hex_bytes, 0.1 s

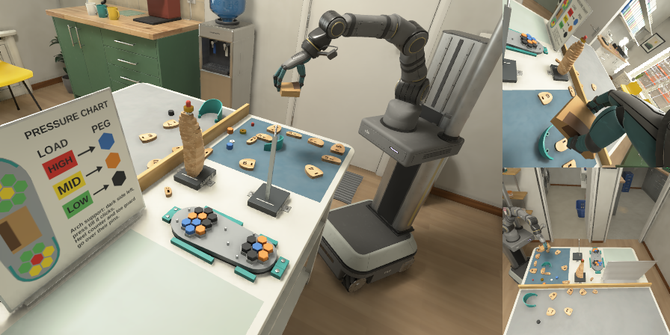R 147 354 954, 2 100 0, -100 2 -8, 52, tips 13 10 105, 17 74 107, 3 74 105. Base. Camera 596, 4 58 82, 100 -7 0

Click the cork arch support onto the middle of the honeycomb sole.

8047FC7FF8008008008B07ED80B7F580A80C8057FB81180B83596178F
